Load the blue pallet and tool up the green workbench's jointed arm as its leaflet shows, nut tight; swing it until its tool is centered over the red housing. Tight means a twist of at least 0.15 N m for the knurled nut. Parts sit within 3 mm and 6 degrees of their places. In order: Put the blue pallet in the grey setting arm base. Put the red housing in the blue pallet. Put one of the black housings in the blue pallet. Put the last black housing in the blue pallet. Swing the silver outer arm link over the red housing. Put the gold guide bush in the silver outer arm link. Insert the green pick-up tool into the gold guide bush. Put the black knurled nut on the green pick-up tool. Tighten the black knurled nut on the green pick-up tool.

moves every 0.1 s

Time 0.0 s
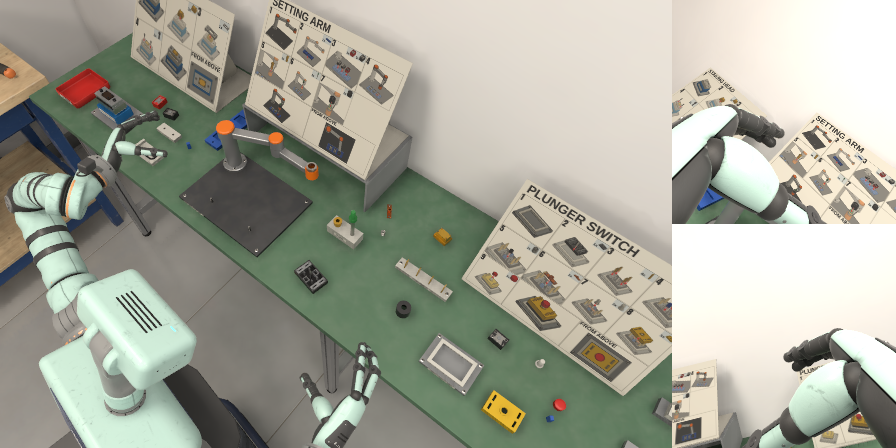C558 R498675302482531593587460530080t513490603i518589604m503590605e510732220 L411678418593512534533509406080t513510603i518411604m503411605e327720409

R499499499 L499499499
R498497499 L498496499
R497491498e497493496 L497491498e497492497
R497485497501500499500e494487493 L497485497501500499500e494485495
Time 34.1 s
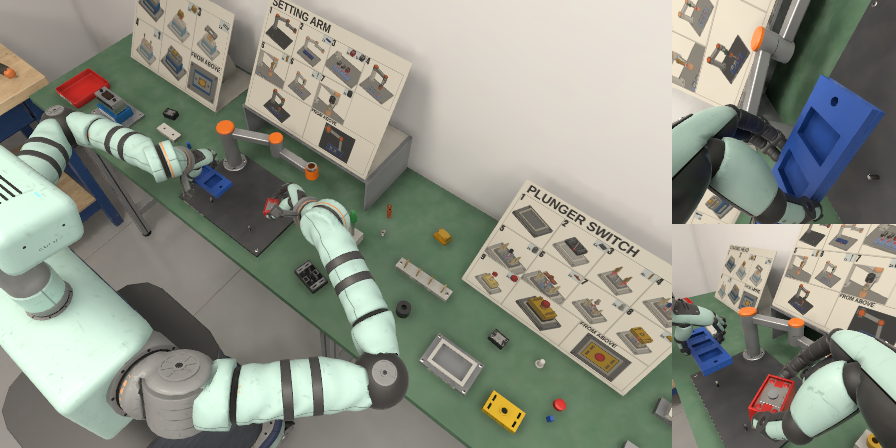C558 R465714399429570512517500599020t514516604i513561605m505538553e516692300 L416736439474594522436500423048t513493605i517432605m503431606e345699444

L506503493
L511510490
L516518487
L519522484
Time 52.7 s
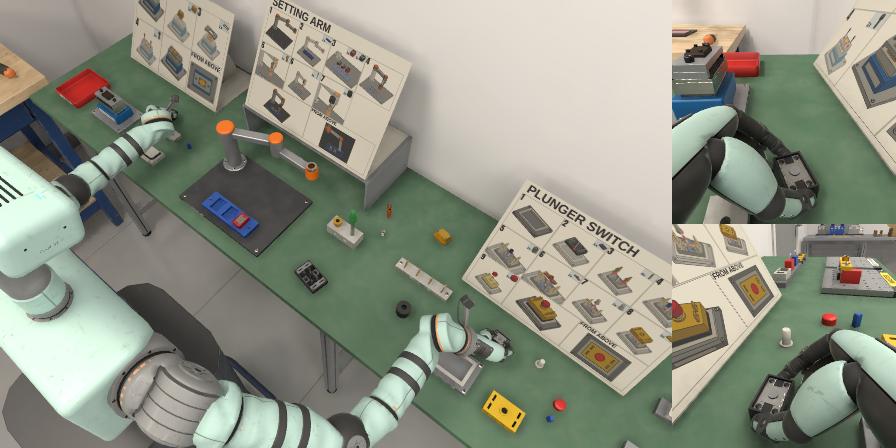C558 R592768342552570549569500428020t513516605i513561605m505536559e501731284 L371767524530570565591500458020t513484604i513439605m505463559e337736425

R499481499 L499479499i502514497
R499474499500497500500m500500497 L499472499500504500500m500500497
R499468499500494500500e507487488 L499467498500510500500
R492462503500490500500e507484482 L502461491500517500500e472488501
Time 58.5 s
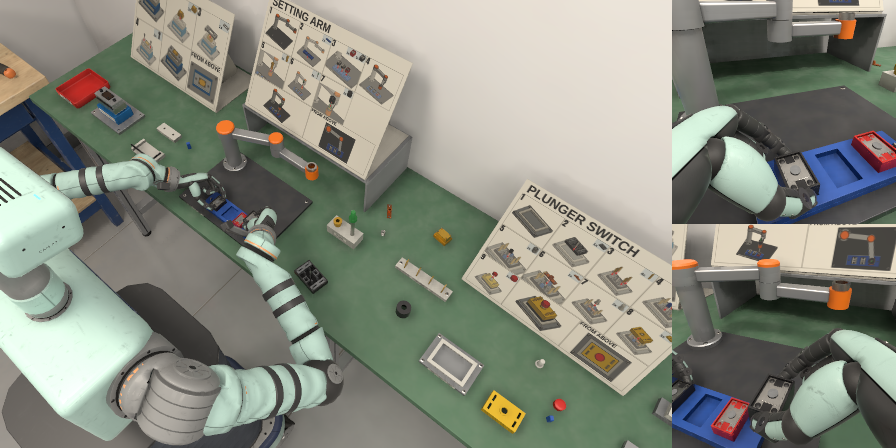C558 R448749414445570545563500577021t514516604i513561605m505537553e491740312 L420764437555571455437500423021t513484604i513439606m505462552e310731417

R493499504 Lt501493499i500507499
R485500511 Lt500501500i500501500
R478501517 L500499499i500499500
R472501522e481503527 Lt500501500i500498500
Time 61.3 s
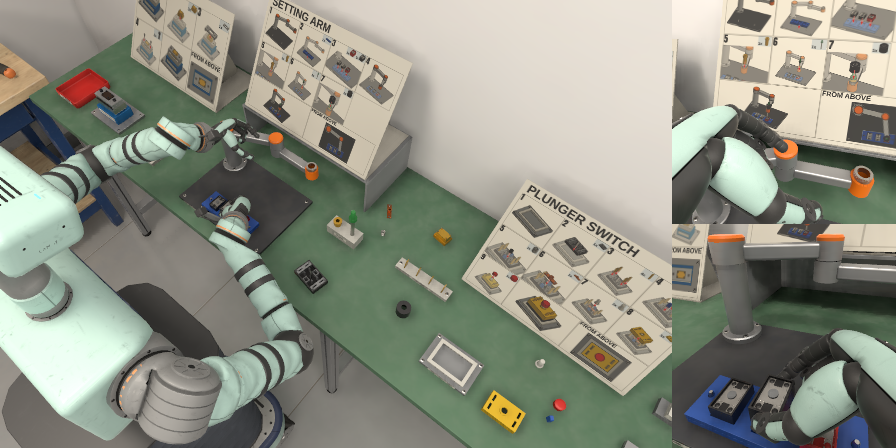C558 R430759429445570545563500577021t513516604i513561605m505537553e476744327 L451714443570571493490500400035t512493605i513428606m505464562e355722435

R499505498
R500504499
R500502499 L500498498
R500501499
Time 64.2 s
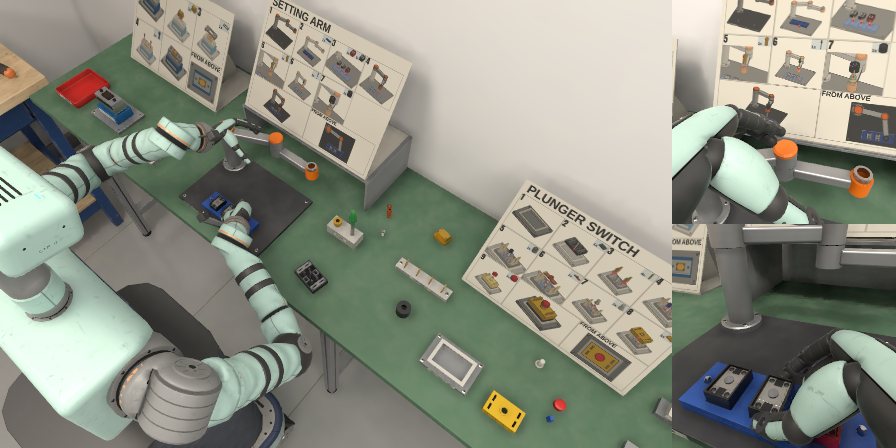C558 R429764429445570545563500578021t514516604i513561605m505537553e475745326 L451714442570571493490500400080t512509604i520412605m506411605e356722435

Rt500499500i500501500 Lt500485501i500514501m500512500
R500499499t500499500i500501500 L501499499i500511500m500512500
Rt500498500i500502500 L509501499t500496500i500505500m500505500
R500498499t500498500i500502500 L519503499t500498500i500502500m500505500
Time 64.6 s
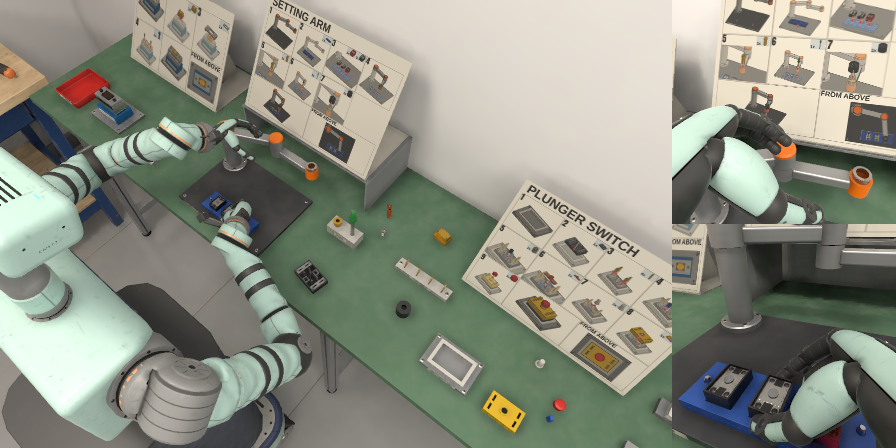C558 R429764429445570545563500578023t514514604i513563605m505537553e475745326 L452715442570571493490500400057t512495605i520426605m505424605e357723435

R504491495t500494500i500507500m500500501 L529505499i500501500
R508482492t500493500i500510500m500499505 L536507498
R510473492500499500500t499494500i499507500m500499506 L539508497501500501500
R509468492500498500500t499497500m500499506e518487502 L538510497
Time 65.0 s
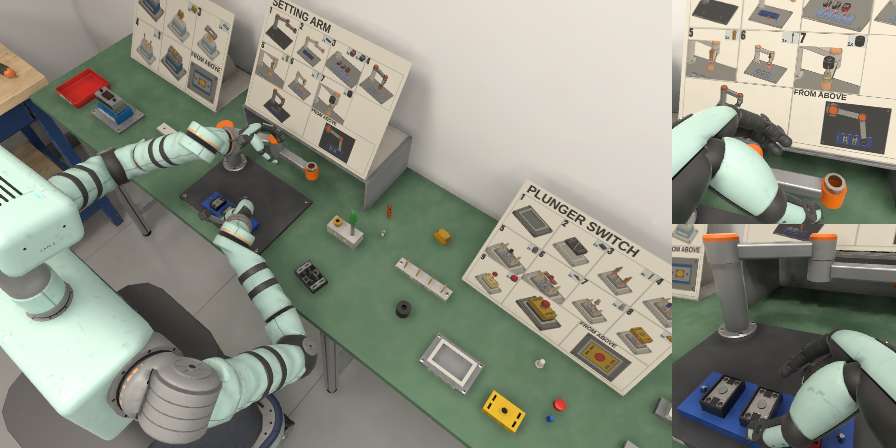C558 R432757427444570544562500578033t513508605i513572606m505536557e478743325 L467718442569572493490500400055t513494605i520427605m505427605e369722432

R517466487500496499500m500500505 L525515498
R525467482500495499500 L510520499
R534475476500495500500 L502518499
R541485472499494500500 L499513499
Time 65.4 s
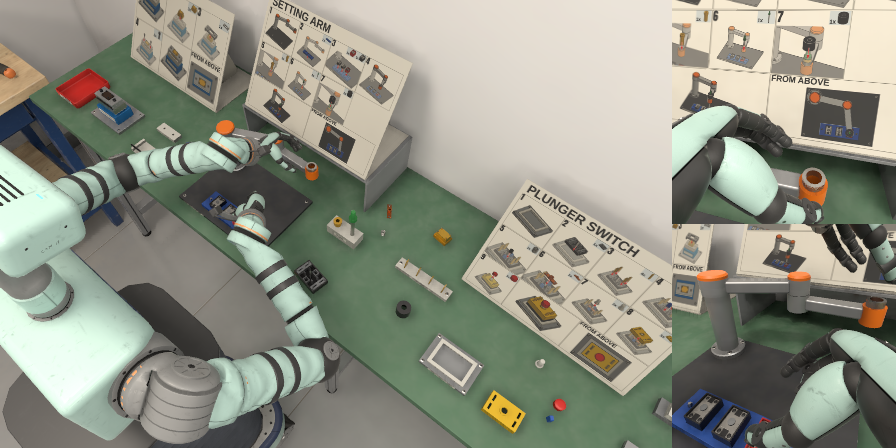C558 R443745419443571541558499582035t513507605i512572606m505536562e491736320 L474726442569572493490500400054t513494605i520427605m505427605e373724430

R544489470499494499500 L499506498
R545490470500495500500
R546490471500495500500
R545490471499495499500
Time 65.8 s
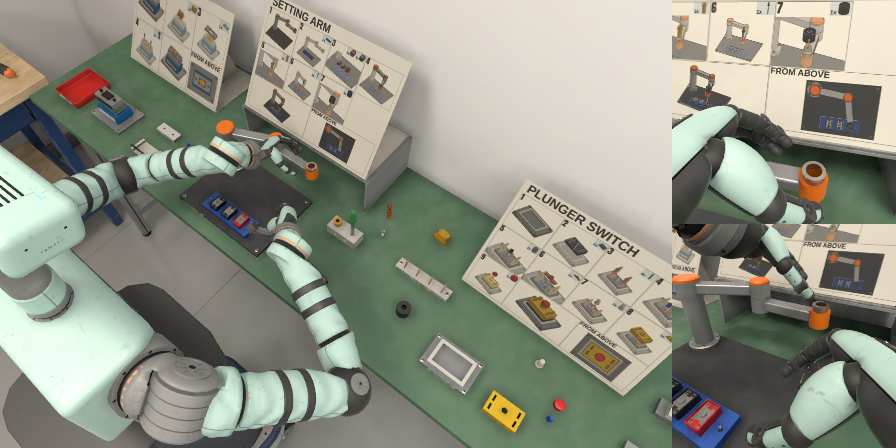C558 R463740406440571536551499586035t513507605i512572606m505536562e504726303 L474728442569572493490500400054t513494605i520427605m505427605e373725429

R544491472499495499500
R541491473499495500500
R536492476500495500500
R529493481500496500500
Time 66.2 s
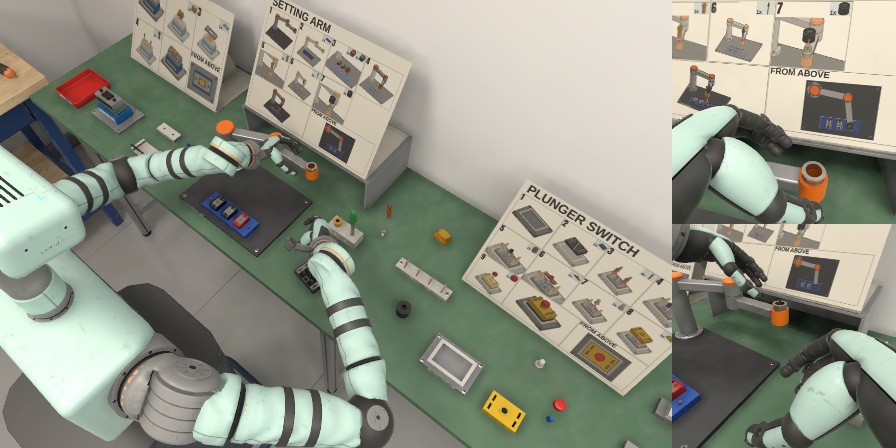C558 R479737396438572531545500589035t513507605i512572606m505536562e511713287 L474728442569572493490500400054t513494605i520427605m505427605e373725429

R521495487
R513496491500499500500
R506497495
L498499500
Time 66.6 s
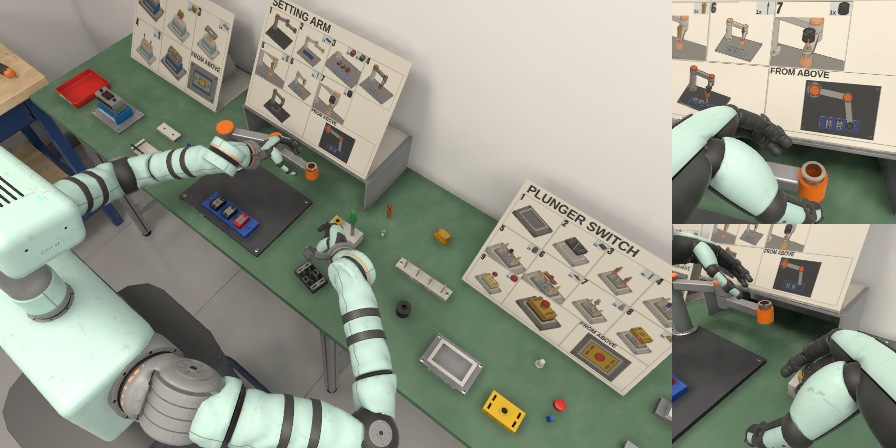C558 R487736390437572530542499591035t513507605i512572606m505536562e512709282 L474728442569572493490500400054t513494605i520427605m505427605e373725429

hold
hold
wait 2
R497499500 L498498500
L498498501
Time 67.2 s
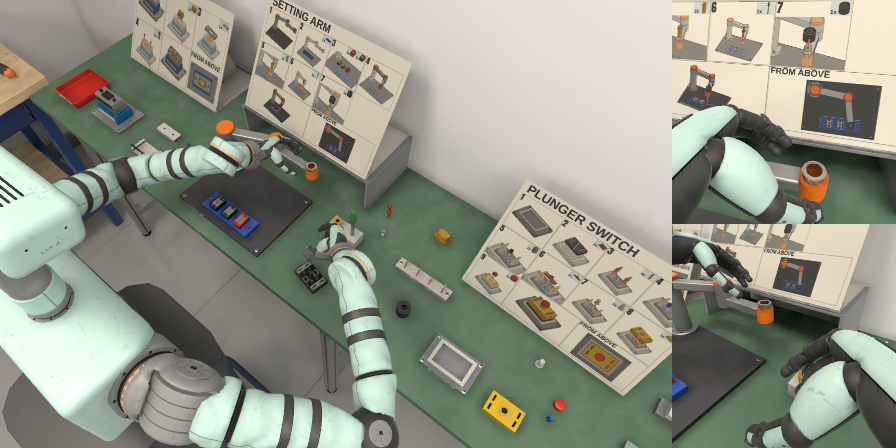C558 R487736390437572530542499591035t513507605i512572606m505536562e512709282 L474728442569572493490500400054t513494605i520427605m505427605e373725429

hold
R498498500
hold
hold
L503507505
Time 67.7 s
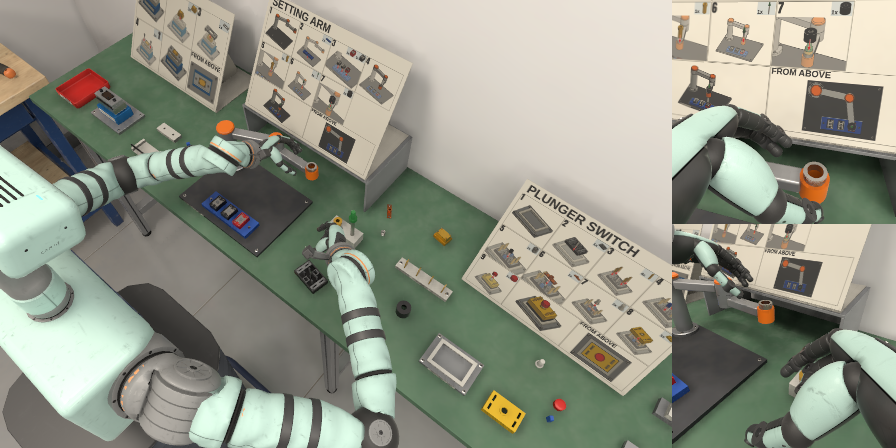C558 R487736390437572530542500591035t513507605i512572606m505536562e512709282 L474728442569572493490500400054t513494605i520427605m505427605e372725430

L508516510e502498500
L511519509
L511517506
L511516503
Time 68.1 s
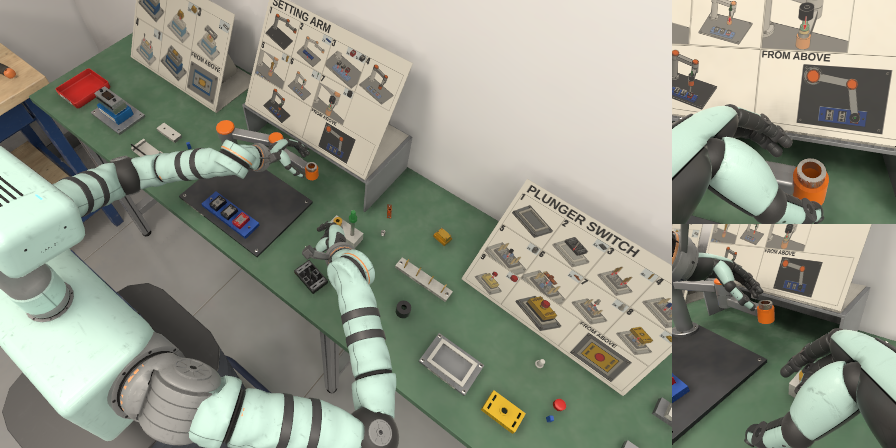C558 R487736390438572530542500591035t513507605i512572606m505536562e512709282 L479736446569572493490500401054t512494605i520427605m505427605e374725429

L511514500
L510512498
L507510499
L503505499
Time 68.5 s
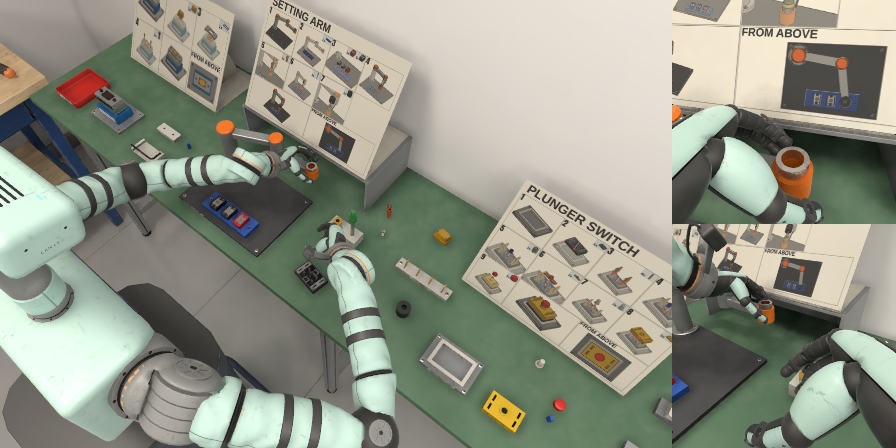C558 R487736390437572530542499591035t513507605i512572606m505536562e512709282 L484743446569572493490500400054t512494605i520427605m505427605e378726426

L500500499
hold
hold
Lt500496500i500505500m500505500
hold
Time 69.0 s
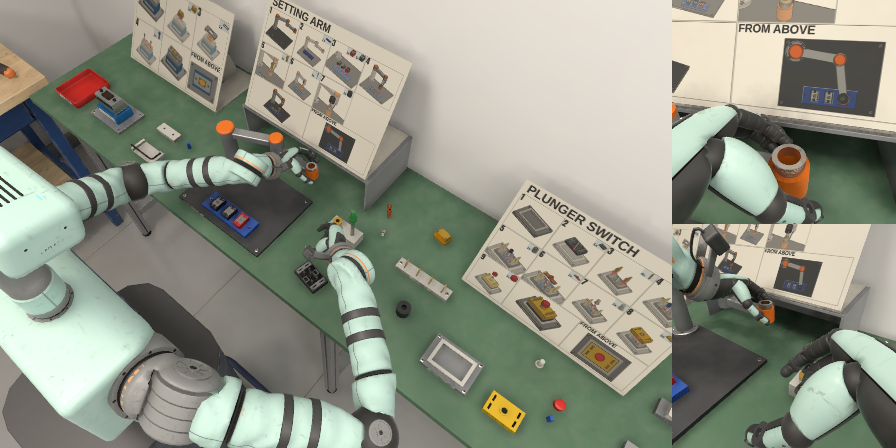C558 R487736390437572530542499591035t513507605i512572606m505536562e512709282 L484743446569572493490500400053t512494605i520428605m505427605e378727426

Lt500496500i500505500m500505500
Lt500496500i500505500m500505500
Lt500496500i500505500m500505500
Lt500496500i500505500m500505500
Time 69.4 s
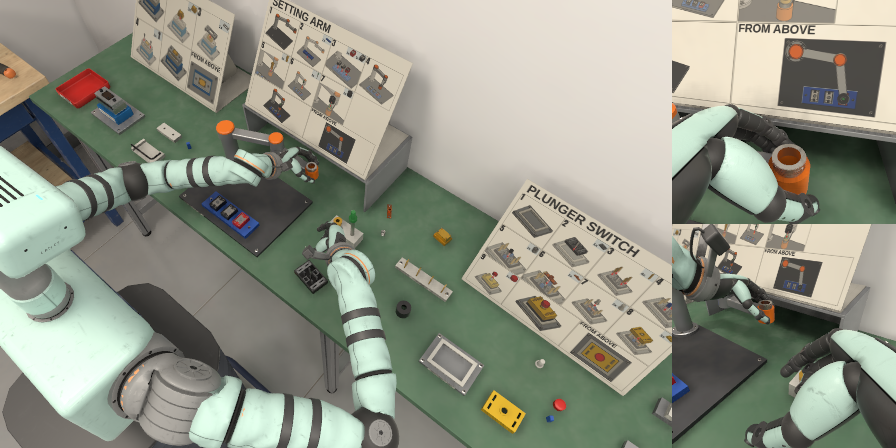C558 R487736390437572530542499591035t513507605i512572606m505536562e512709282 L484743446569572493490500400040t513488605i520435605m505435605e378727426

Lt500496500i500505500m500505500
Lt500496500i500505500m500505500
Lt500496500i500505500m500505500
Lt500495500i500505500m500499500
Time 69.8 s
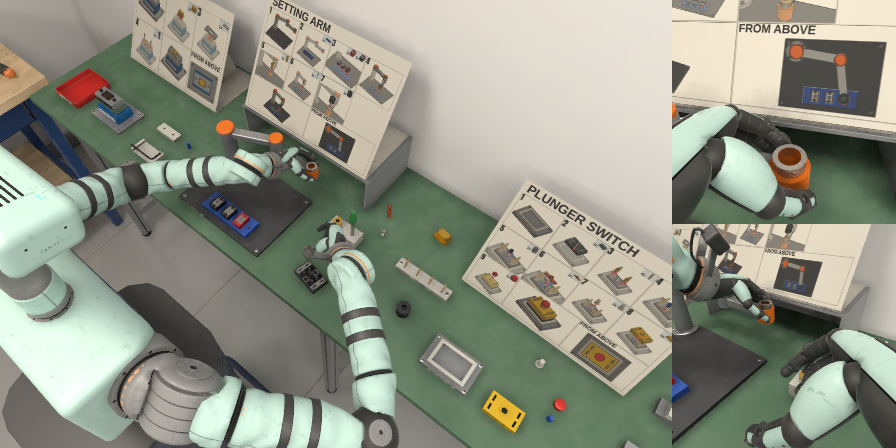C558 R487736390437572530542500591035t513507605i512572606m505536562e512709282 L484743446569572493490500400031t513484605i520441605m505439606e378727426

Lt500495500i500505500m500499500
Lt500495500i500501500
Lt500494499i500504499m500504499
Lt502483495i499510497m500510497
Lt503472490i498516495m499515495
Lt503470488i497517494m499516494
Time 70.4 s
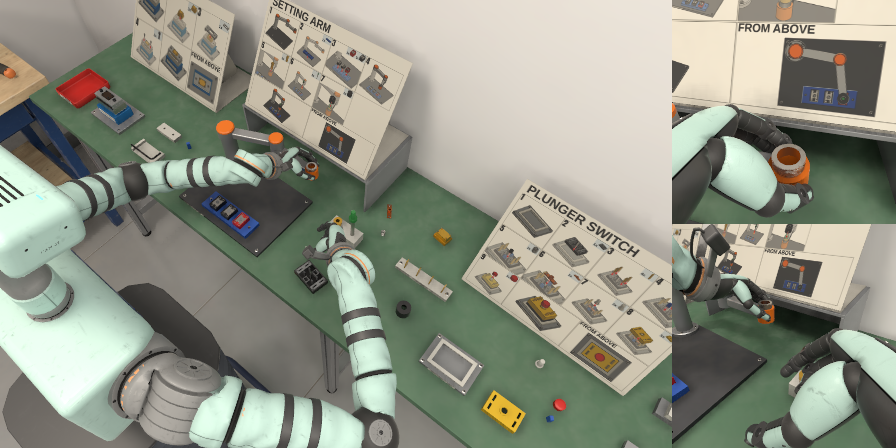C558 R487736390437572530542500591035t513507605i512572606m505536562e512709282 L485743446569572493490500400025t513479604i520443605m505440605e378727426

L496498497500503500500t503469488i497518494m499516494
L492498492500507500500
L486498486500513500500t503470488
L480498481500519500500e473496514
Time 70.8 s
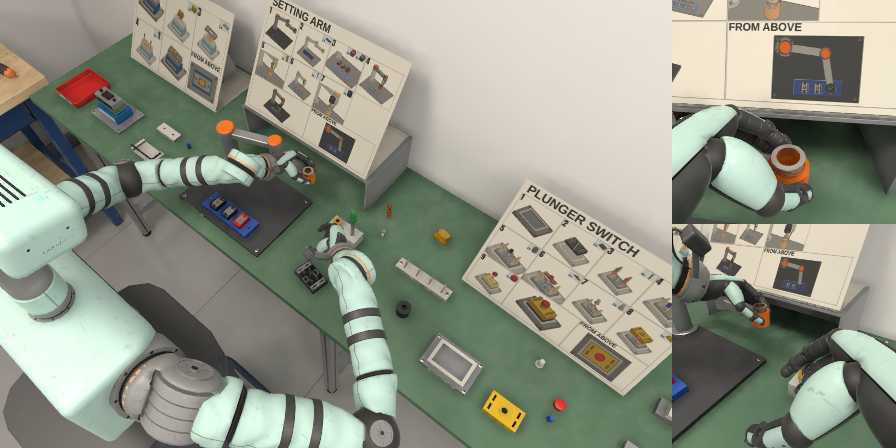C558 R487736390437572530542500591035t513507605i512572606m505536562e512709282 L482743441567572484476501403024t513479604i520444605m505440605e374727428

L476498478500522500500e468492516
L472498478499524500500
L470498479499525500500
L469498481499526500500
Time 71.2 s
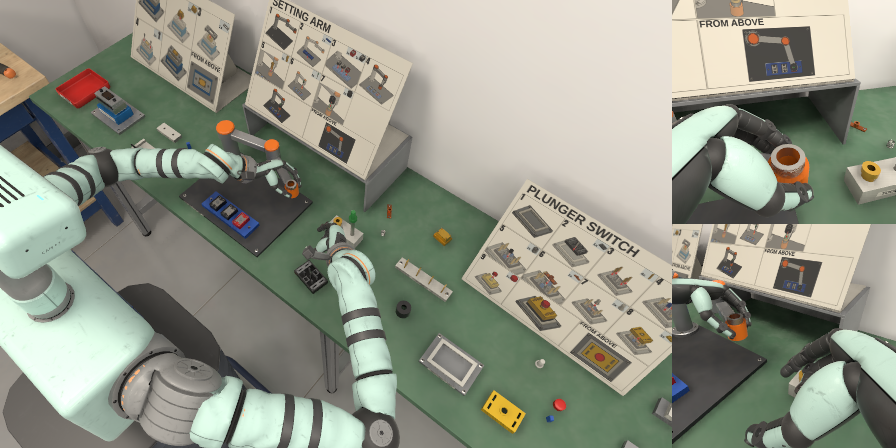C558 R487736390437572530542499591035t513507605i512572606m505536562e512709282 L471743431557572461443501418024t513479604i520444605m505440605e360723434

L468498484499526500500
L467498486500526500500
L467498489500526501500
L467498491499525501500
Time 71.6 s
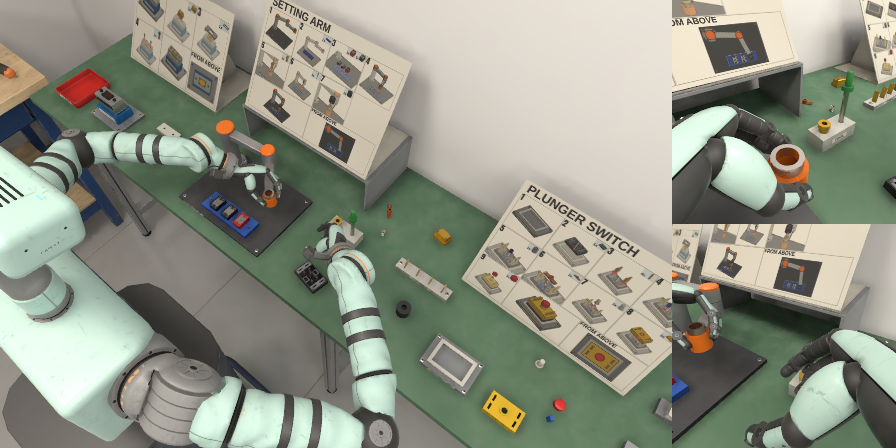C558 R487736390437572530542499591035t513507605i512572606m505536562e512709282 L457743424538573443416500445024t513479604i520444605m505440605e347714440

L467498494499524500500
L469498497499524500500
L473498498499521500500
L477498499499517500500
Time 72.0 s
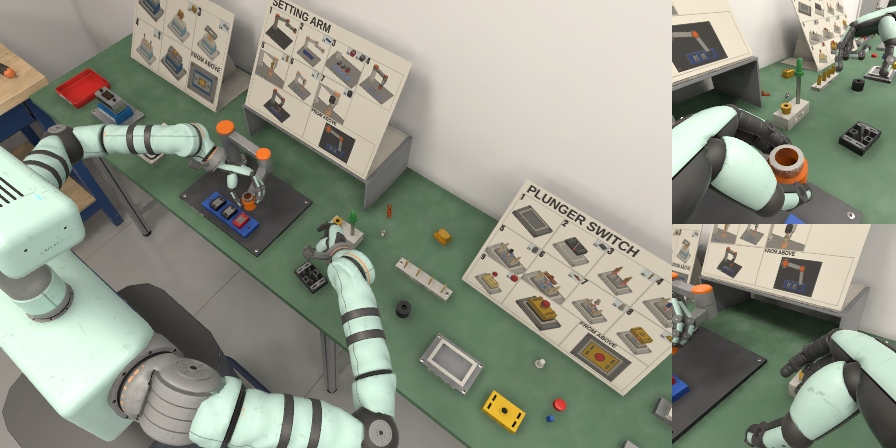C558 R487736390437572530542500591035t513507605i512572606m505536562e512709282 L445743422518572433403500474024t512479604i520444605m505440605e341711440

L482498500500514500500
L485498501500511500500
L488498501500509500500
L490498501500507500500
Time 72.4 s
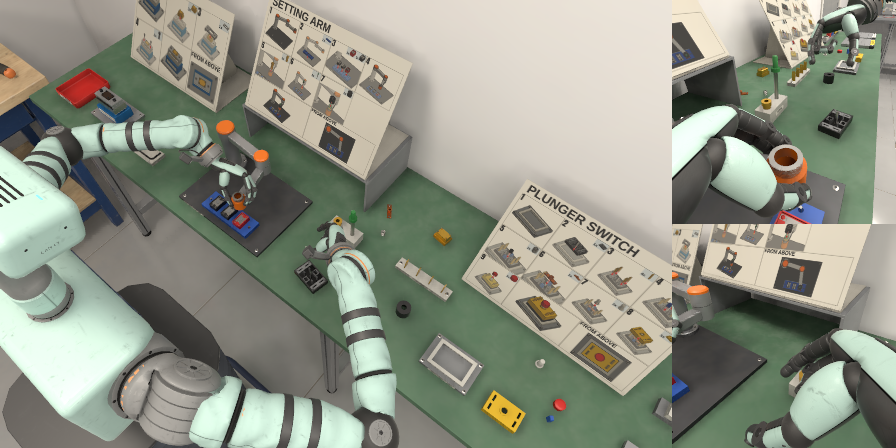C558 R487736390437572530542499591035t513507605i512572606m505536562e512709282 L439743422507572431400500490023t512478604i520445605m505440605e340711440

L493498501500504500500
hold
L497498500
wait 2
L495498498
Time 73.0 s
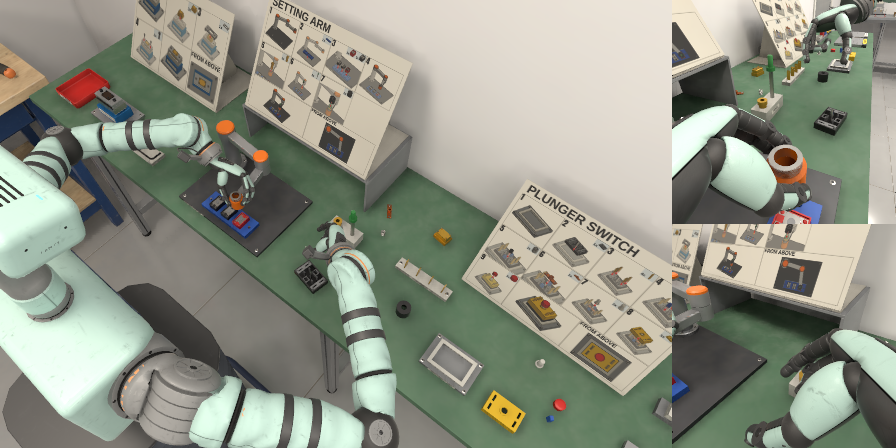C558 R487736390437572530542500591035t513507605i512572606m505536562e512709282 L438743422505572431400500492023t512478604i520445605m505440605e340711440

L493498496
hold
L497499498
hold
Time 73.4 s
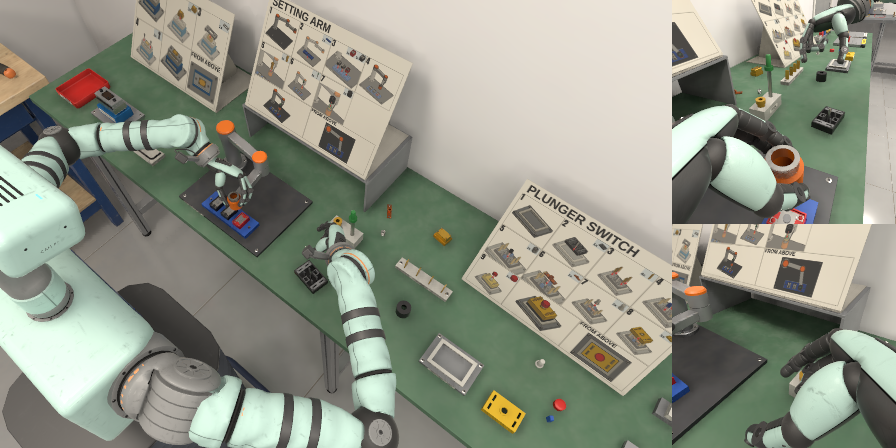C558 R487736390437572530542500591035t513507605i512572606m505536562e512709282 L437743422505572431400500492022t511478604i519446605m505440605e339711440

hold
L498498497
L498498496
L499499497
Lt501475489m500517494
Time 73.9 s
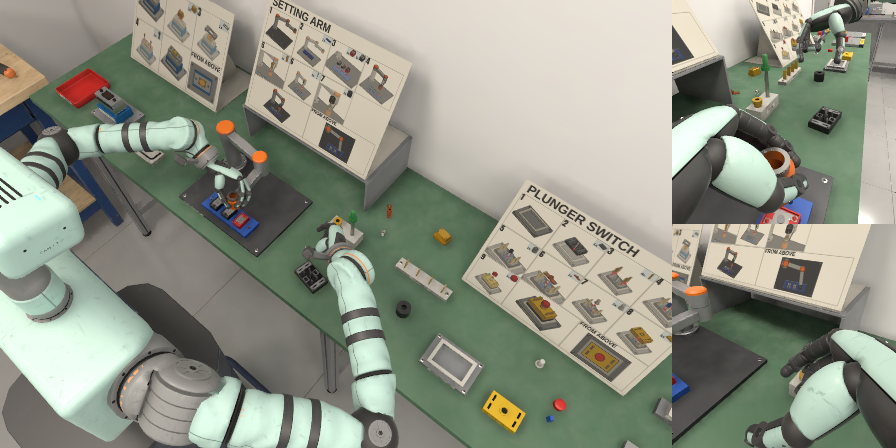C558 R487736390438572530542499591035t513507605i512572606m505536562e512709282 L436743420505572431400500493005t515468601i518455602m505444604e338712440

Lt500481492i499507498m499517494
Lt500484493m499517493
Lt500484493i500507498m499516493
Lt500482492i500507498m500516493
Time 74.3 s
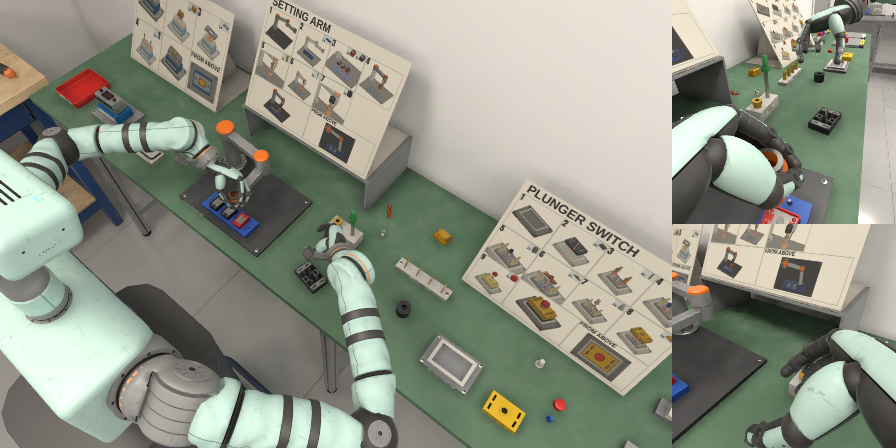C558 R487736390437572530542499591035t513507605i512572606m505536562e512709283 L437743420506572431400501492001t514466601i518457602m505447604e339712439

Lm499516493
Lt500484493m498514494
Lt500495498i499503499m499502499
R499499501 Lt501503501i499500499m501495501
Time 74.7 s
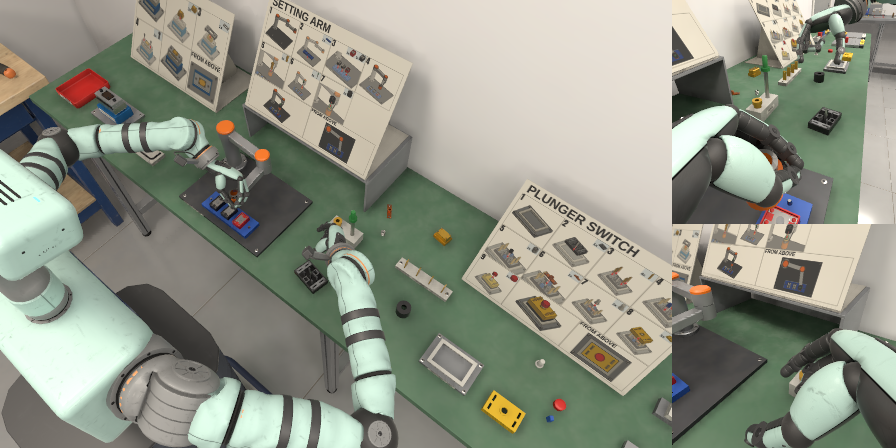C558 R487736390437572530542499591035t513507605i512572606m505536562e512709283 L437743420506572431400500492000t513463601i520457603m505453603e339712439

Lt501504500i500499499m501494501
Lt501504500i500498499m501494500
Lt500503500i500498500m500496500
L499498500500501500500t499505501i500495501m500495500
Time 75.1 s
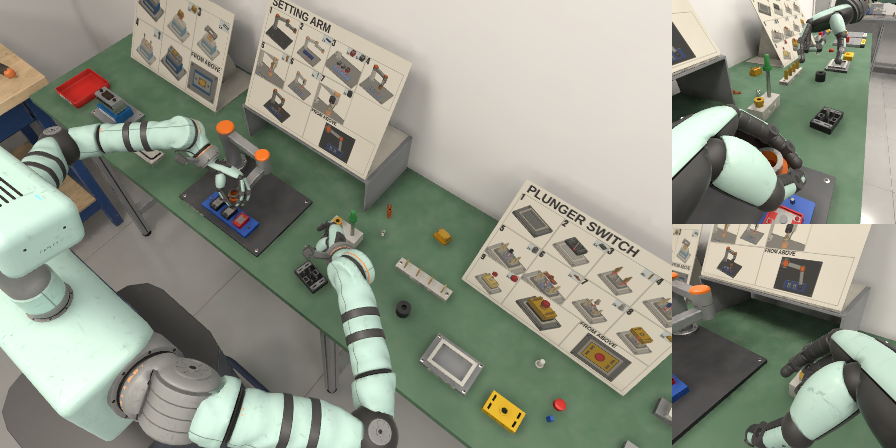C558 R487736391437572530542500591035t513507605i512572606m505536562e512709283 L437743421505572431400500492005t515468601i519455602m506445604e339711440

Lt498515502i501485502m499488500
L499498499500500500500t498523503i501479503m499484501
Lt499518502m499489501
Li500489501m500496501
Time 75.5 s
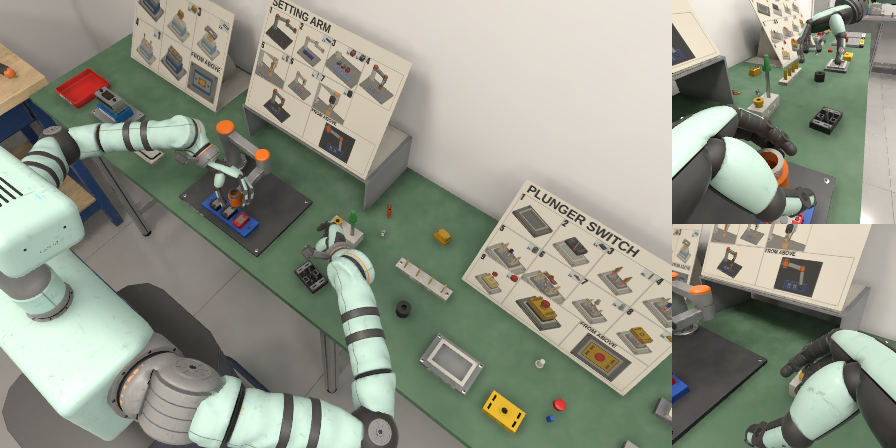C558 R487736390438572530542499591035t513507605i512572606m505536562e512709282 L437743421505572431400500493040t513487604i520436605m505431605e339711440

L499499503t500503500
L500499507
L502498509i500499500
L502498509i500499500
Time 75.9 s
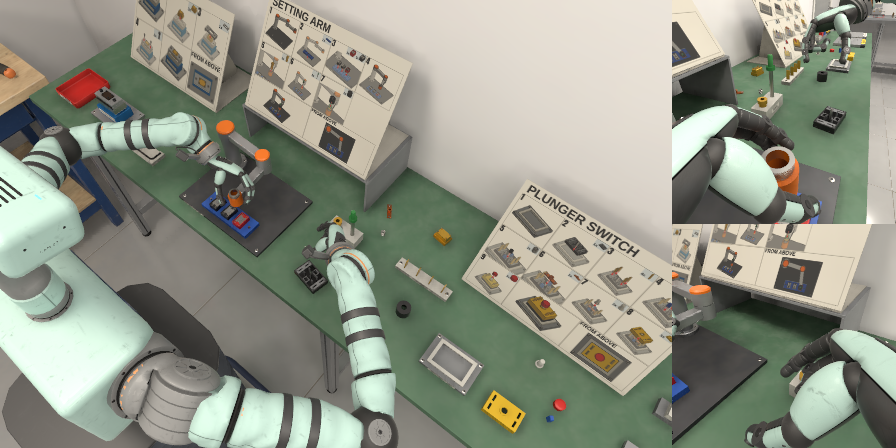C558 R487736390438572530542500591035t513507605i512572606m505536562e512709282 L437743424505572431400500493045t513490604i520432605m506431605e340711440

L500499505
hold
hold
hold
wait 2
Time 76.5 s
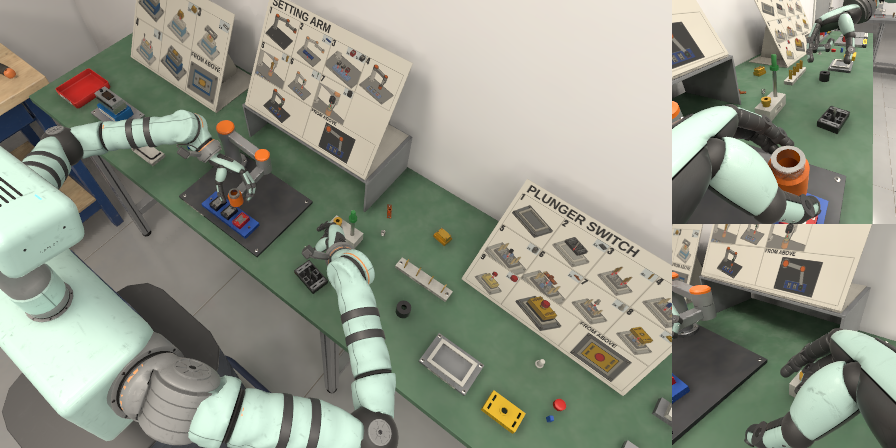C558 R487736390438572530542500591035t513507605i512572606m505536562e512709282 L437743425505572431400500493046t513490604i520431605m506431605e340711440

L501499499
hold
hold
hold
L497498502
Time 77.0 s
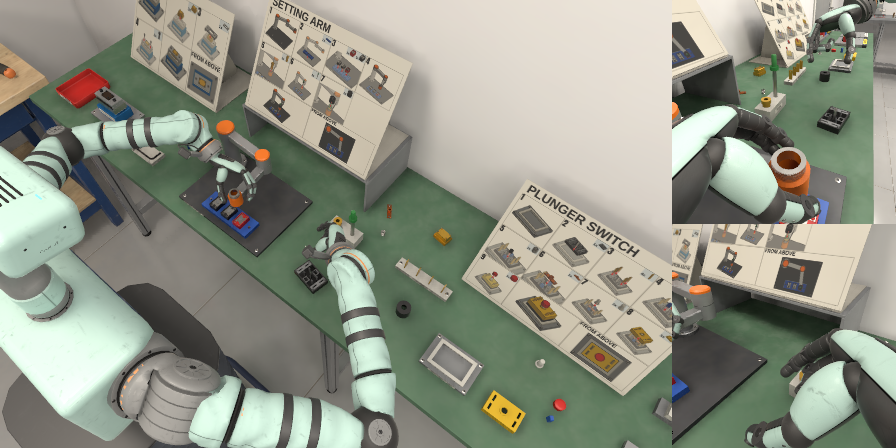C558 R487736390437572530542500591035t513507605i512572606m505536562e512709282 L438743425505572431400500493046t513490604i520431605m506431605e341712440

L496498505
hold
hold
hold
Lt500497500i500503500m500503500
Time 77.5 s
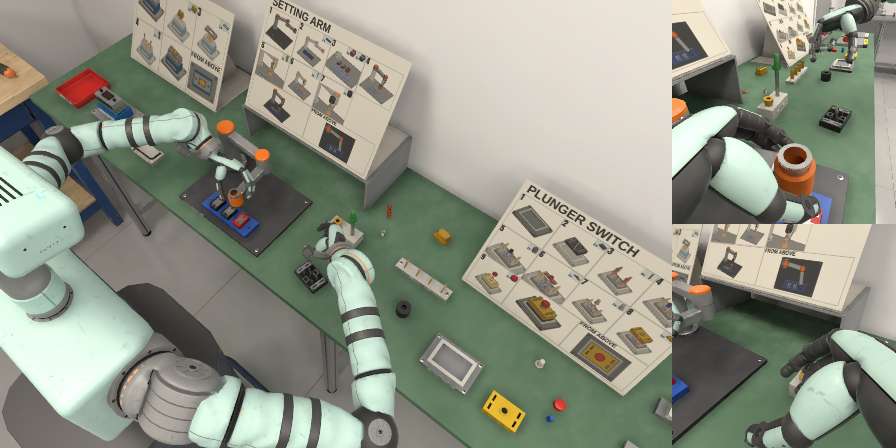C558 R487736390438572530542500591035t513507605i512572606m505536562e512709282 L437743426505572431400500493046t513490604i520431605m506431605e340711440

Lt500495500i500505500m500505500
Lt500495500i500505500m500505500
Lt500495500i500505500m500505500
Lt500496500i500505500m500505500
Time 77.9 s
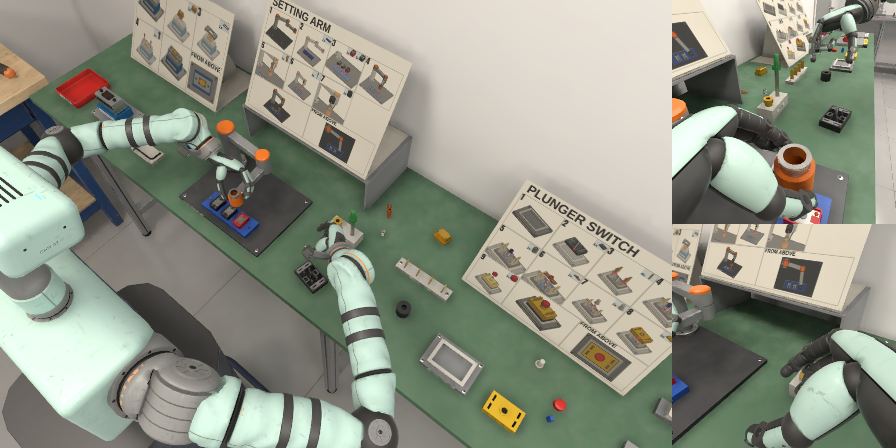C558 R487736390438572530542500591035t513507605i512572606m505536562e512709282 L437743426505572431400500493035t513485604i520437605m506437606e340711440

Lt500496500i500505500m500501500
Lt500496500i500505500
Lt500501500i500505500
Lt500495499i500503499m500504499
Lt501483496i499508498m499510497
Lt502472491i498514496m499515495
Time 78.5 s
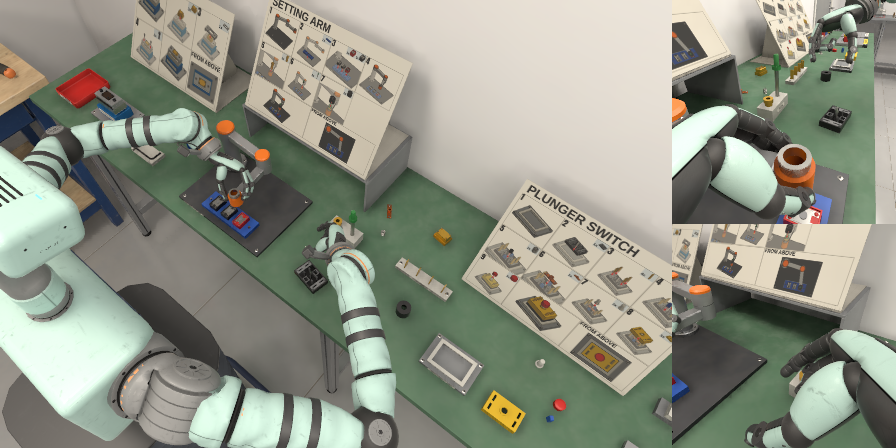C558 R487736390437572530542500591035t513507605i512572606m505536562e512709282 L437743426505572431400500493029t513482604i520442605m506438605e340711440

Lt503469488i498516495m499516494
Lt503469488i498516495m499517494
L499498499i498516495
L499498496
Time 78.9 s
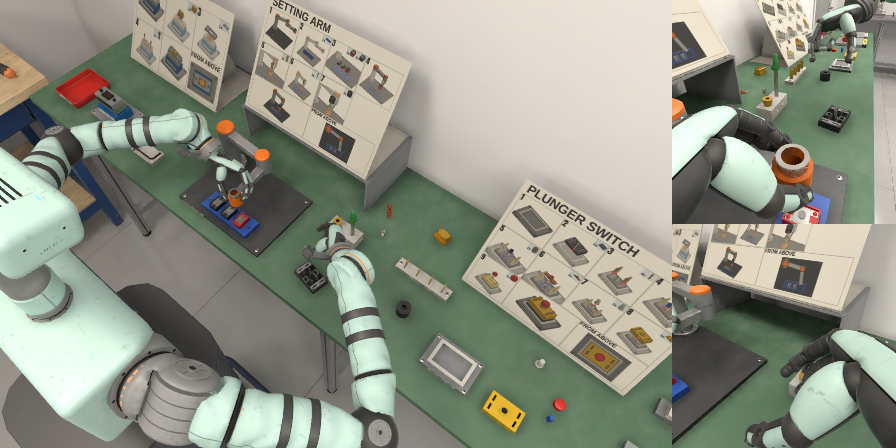C558 R487736390438572530542499591035t513507605i512572606m505536562e512709282 L437743426505572431400500493026t513480604i521442605m505439605e340711440

L499499494
L499499493
L500499492
L500499491
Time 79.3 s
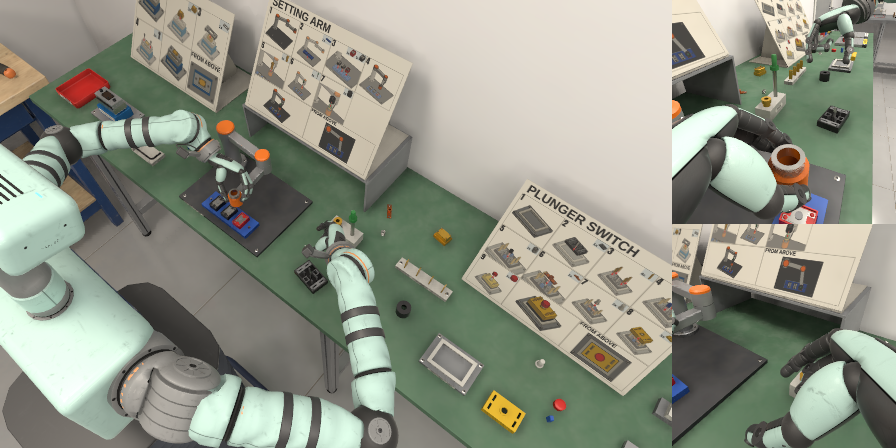C558 R487736391438572530542500591035t513507605i512572606m505536562e512709282 L437743425505572431400500493025t511479604i521443605m504440605e340711440

hold
hold
L499499494
hold
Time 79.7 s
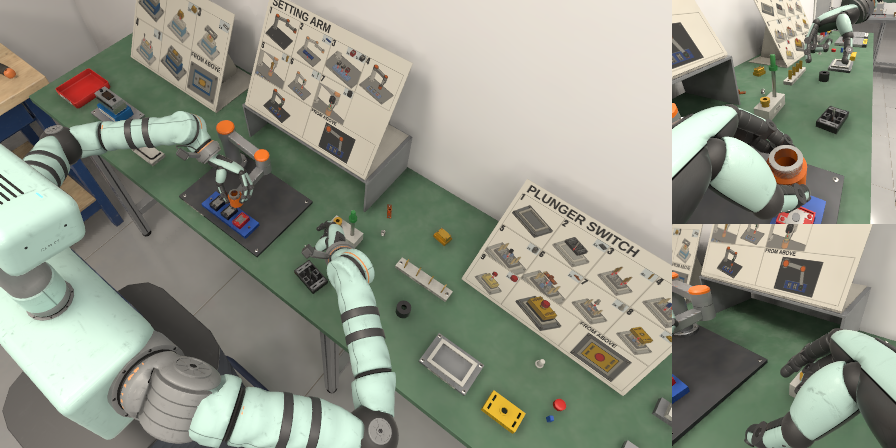C558 R487736391438572530542500591035t513507605i512572606m505536562e512709282 L437743424505573431400500492024t511479604i521445605m504440605e339711440

L499499495t506471489i497514495
L496499495
L493499495
L491499496
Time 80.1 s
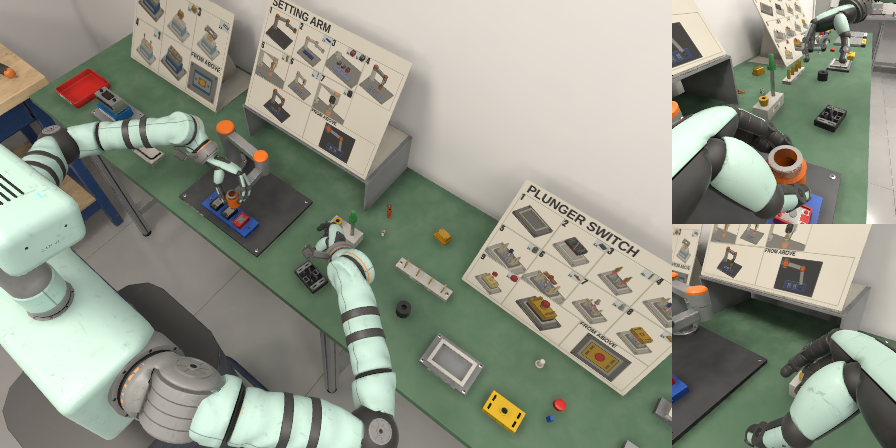C558 R487736391437572530542500591035t513507605i512572606m505536562e512709282 L435743424505573431400500493024t511479604i520444605m504440605e338711440

L491499497
hold
hold
hold
L501499497
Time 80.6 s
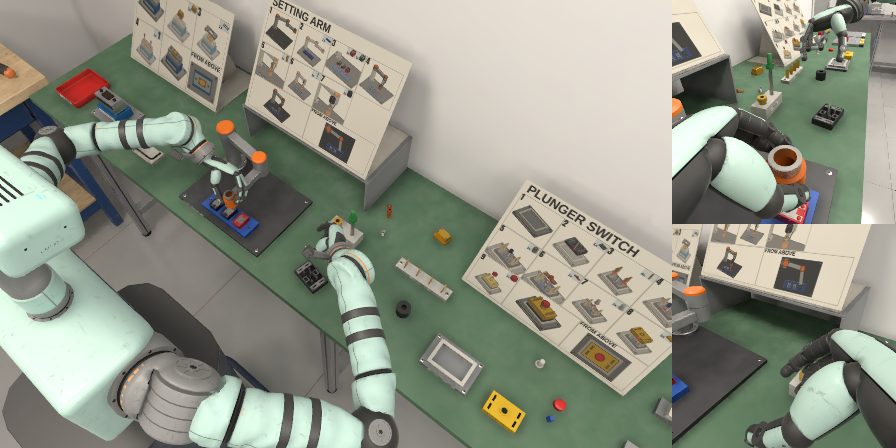C558 R487736390437572530542500591035t513507605i512572606m505536562e512709282 L434743423505572431400500493024t511478604i520444605m504439605e336711439

L504499495
L506499494
L506499494
L507499494
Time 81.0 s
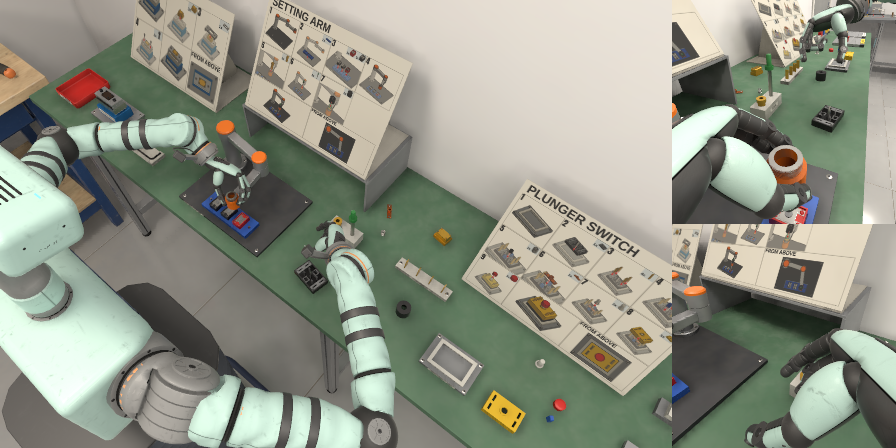C558 R487736391438572530542500591035t513507605i512572606m505536562e512709282 L436743422505572431400500493023t512479604i520445605m504440604e338711440

L506499494
L504499495
hold
hold
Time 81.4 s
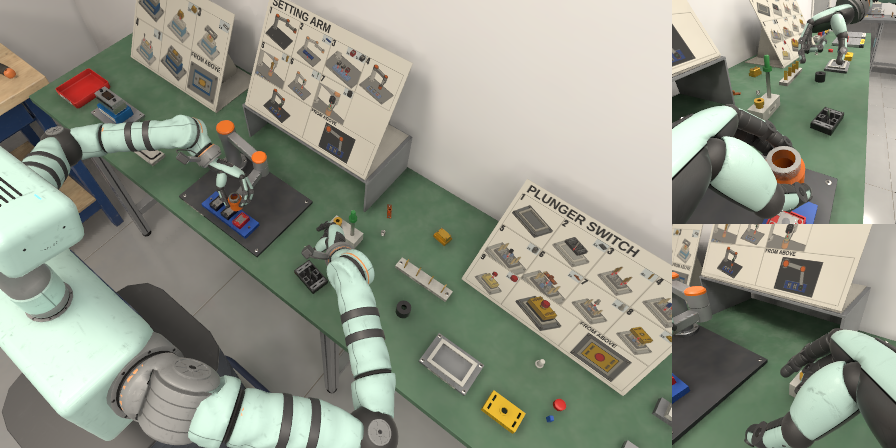C558 R487736390438572530542500591035t513507605i512572606m505536562e512709282 L438743421505572431400500493022t512479604i519447604m504441604e340712440

hold
Lt503484496i499506498m500507498
Lt499500500i500501500m500501500
Lt500501500i500499500m500499500
Lt500501500i500498500m500498500
Lt500501500i500498500m500498500
Lt500502500i500497500m500497500
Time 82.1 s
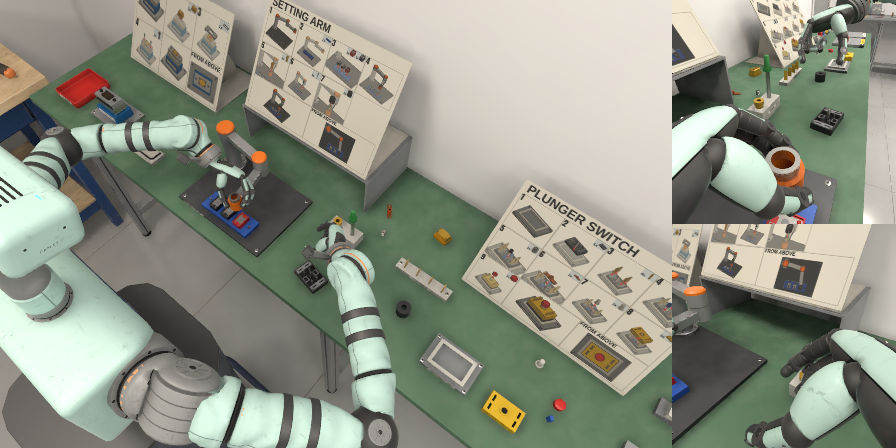C558 R487736390438572530542499591035t513507605i512572606m505536562e512709282 L438743421505572431400500493027t512482604i520444604m504439605e340712440

Lt501509499i500490500m500492500
L499497500t501513500i500485501m500487501
L499489505t501510500m501490500
L498481511500499500500m501496500
